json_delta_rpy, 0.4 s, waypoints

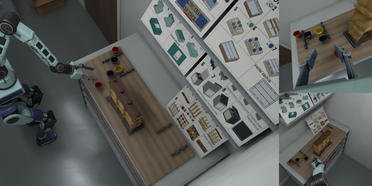R 538 -238 144, 71 -14 -69, -20 -98 0, 68. Base. Camera 220 -1092 1744, 28 32 -90, 83 -55 7

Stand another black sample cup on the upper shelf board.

{"arm": {"position": {"x": 88.2, "y": -3.7, "z": -38.5}, "rotation": {"roll": -1.2, "pitch": -5.5, "yaw": -4.5}}, "base": {"forward": 0.0, "left": -0.2, "turn_left": 0.0}}
